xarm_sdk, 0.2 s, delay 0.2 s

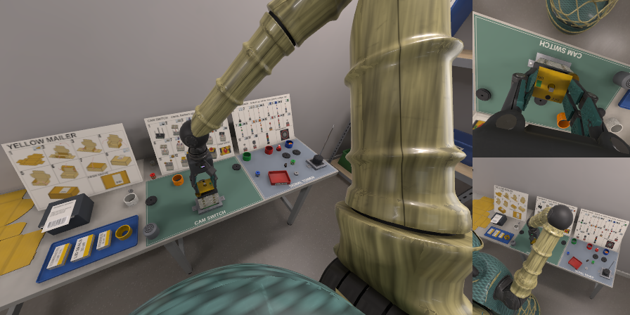R 548 -57 144, 0 1 -100, -5 100 1, 57. Base. Camera 129 -30 637, 70 -27 -66, -36 -93 0
arm.set_servo_cartesian([548.5, -56.7, 144.3, 179.7, -0.2, -177.3])
arm.set_gripper_position(433)
base.move(0.0, 0.0, 0.0)

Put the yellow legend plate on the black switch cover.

arm.set_servo_cartesian([548.6, -56.7, 144.3, 179.7, -0.2, -177.3])
arm.set_gripper_position(518)
